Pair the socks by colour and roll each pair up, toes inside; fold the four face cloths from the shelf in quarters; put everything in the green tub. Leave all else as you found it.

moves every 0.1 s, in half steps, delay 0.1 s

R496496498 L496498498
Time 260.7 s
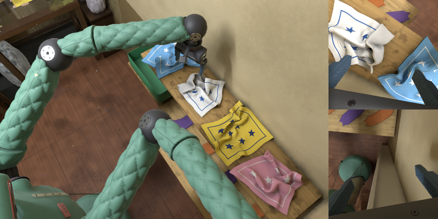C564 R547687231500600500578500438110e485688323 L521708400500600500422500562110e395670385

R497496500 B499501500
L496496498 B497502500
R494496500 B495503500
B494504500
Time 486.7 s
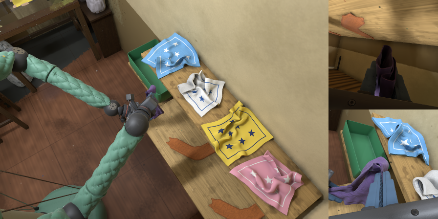C564 R480732381519549585567430525003e396774256 L476798383594534492508500600014e317725424

L500496497500500500495
hold
L499496498502500499497
hold
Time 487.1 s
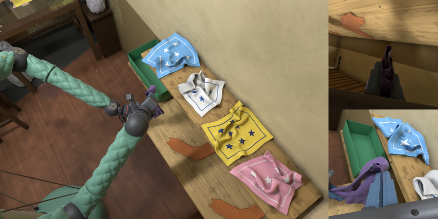C564 R480732381519549585567430525003e396774256 L477798383594534492508500600005e317725424

L499496496500500500497
hold
hold
L500496497500500500504
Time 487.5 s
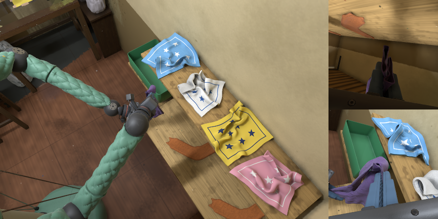C564 R480732381519549585567430525003e396774256 L477798383594534492508500600004e317725424

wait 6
Le512500495
Le518490500
Le522484504
L499496498502500499500
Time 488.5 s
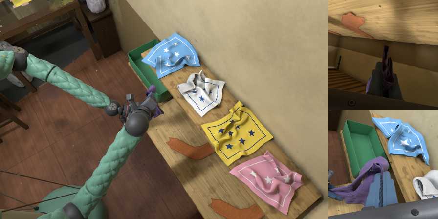C564 R480732381519549585567430525003e396774256 L477798383594534492508500600004e318724425

R500498494 L497492500503502497500
R501498492502500499500 L494488502507506496500
R501500489 L494482505512508495500
R502502487500500497500 L492478507513508494500
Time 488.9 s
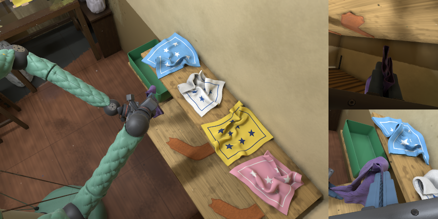C564 R480733380519548586567430524003e396774255 L476797384594533491511497599004e317722426

R504502486500500494500 L492474509518510493500
R504504483500498494500 L489472512522512492500
R504504483502498496500 L488472513523512490500
R506506482502500496500 L486470512523512490500
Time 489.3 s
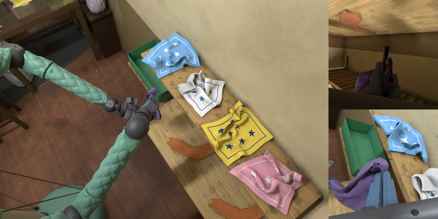C564 R481734377520547586564428525003e396775252 L474792387595529488518483597004e312722427

R504506480500500494500 L486468512526512491500
R504506480502498493500 L488464513528512489500
R506504482502498493500 L487466509528512489500
R506506482500498494500 L487468506528512492500
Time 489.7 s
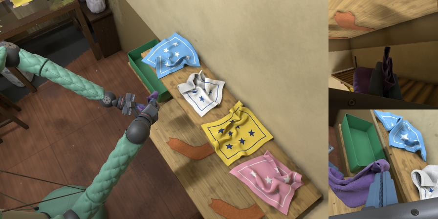C564 R482736374521546586561425525003e396777247 L471786390596525484524464590004e306721428

R506506482500498494500 L488466508528512492500
R504508483502498493500 L491464505526512491500
R503508482501498492500 L490464504528510489500e485506497
R503508482501498492500 L487462503528510489500
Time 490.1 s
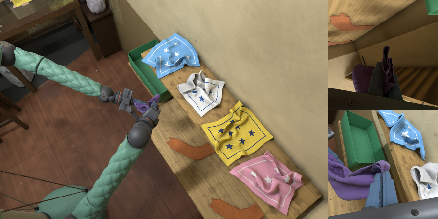C564 R483738372522545587558422526003e397777244 L469781392596523481528447580004e302721429

R506510482501498492500 L485462505531510489500
R506512479501498492500 L485462505532510491500
R506512479502498490500 L488458505533510490500
R506514479502498490500 L488460505533510490500
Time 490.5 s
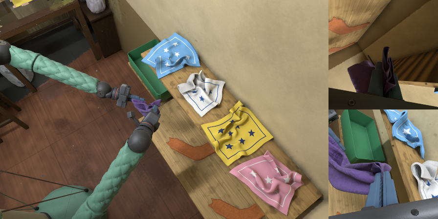C564 R484740368523544587552419527003e397778239 L467774395596520479529429564004e298719431

R504518480502496490500 L487460503535510488500
R503516482501496489500 L490456504538510489500
R503516482501496489500 L490456504538508489500
R503514485501498489500 L493456501536508487500
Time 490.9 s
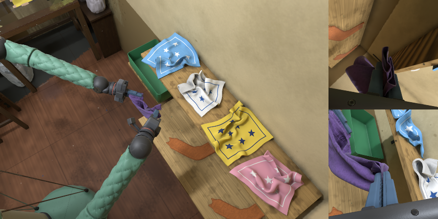C564 R485744365524541588545415527003e397780232 L464767397596518477526413542004e295713434

R501514486501498489500 L493458498535508486500
R500514487502496487500 L497454497535508486500
R499514490504496489500 L499456493535508486500
R498512491502498490500 L504452489537508484500
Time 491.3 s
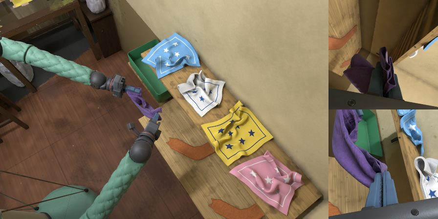C564 R486748362526538589538411527003e396781227 L463758398596515475519403516004e292711435

R495510494502498490500 L505450488537506481500
R493510495501498489500 L505448485537506479500
R493512495502498487500 L504448483537508479500
R495512494502498487500 L504444480540508476500e519478510
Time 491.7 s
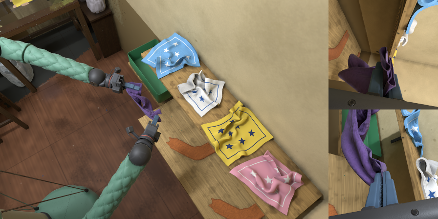C564 R485751361527535590531409527003e395781223 L464749397596509474507401489004e291711435

R496512495502498487500 L503444479540508476500e518482508
R496510495501498489500 L503444479540506476500e517486507
R493510495502496490500 L501444480537506476500e517484507
R493510495504496489500 L500446479537506476500e515482508
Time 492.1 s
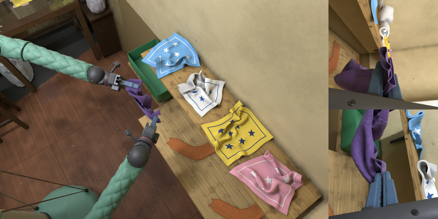C564 R484754361529532590522406526003e394782219 L465738394595501470489409461004e292709436

R495510497504498489500 L499450477536508477500e518482508
R495508497501500489500 L497452479533506477500e519484507
R495506497501500489500 L497454481533506477500e518480508
R495506497502498490500 L498456483529506478500
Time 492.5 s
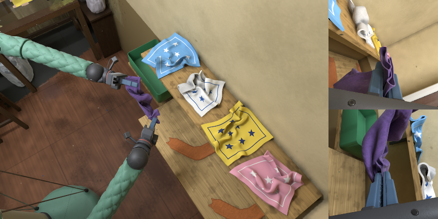C564 R483757361529528591514404525003e394782216 L465728390593494465472425440004e293707437

R495506497503498492500 L500460484526504481500
R495506497502498490500 L501462486524504482500
R495504497501500492500 L502464487520504483500
R494504500501500492500 L503462485518506481500
